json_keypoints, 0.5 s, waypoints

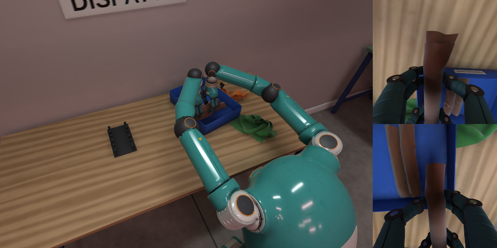R 614 -75 149, 0 -1 -100, -100 -1 0, 22, tips 0 -19 144, 12 19 147, -12 22 147. L 612 26 149, -1 0 -100, 100 1 -1, 20, tips 0 17 144, 12 -20 147, -12 -20 147. Base. Camera -84 541 977, 57 -39 -72, -55 -83 1
{"right": {"points": [613.9, -74.6, 269.4, 634.8, -75.2, 149.4, 592.4, -75.5, 149.5], "thumb": [0.0, -19.0, 144.3], "index": [11.5, 19.0, 147.1], "middle": [-11.5, 22.0, 147.4]}, "left": {"points": [613.1, 26.0, 269.5, 631.5, 25.8, 149.3, 591.8, 25.2, 149.7], "thumb": [0.0, 16.6, 143.7], "index": [11.5, -20.2, 147.1], "middle": [-11.5, -20.2, 146.9]}, "base": [0.0, 0.0, 0.000]}

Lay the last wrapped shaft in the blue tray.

{"right": {"points": [612.7, -74.3, 271.3, 626.2, -75.2, 151.3, 598.7, -75.3, 151.4], "thumb": [0.0, 12.5, 127.9], "index": [11.5, -6.6, 135.9], "middle": [-11.5, -7.3, 134.9]}, "left": {"points": [611.8, 26.9, 271.9, 623.0, 26.6, 151.8, 598.0, 26.2, 152.1], "thumb": [0.0, -11.7, 128.7], "index": [11.5, 6.4, 135.2], "middle": [-11.5, 6.3, 135.0]}, "base": [-0.6, -16.8, -0.002]}
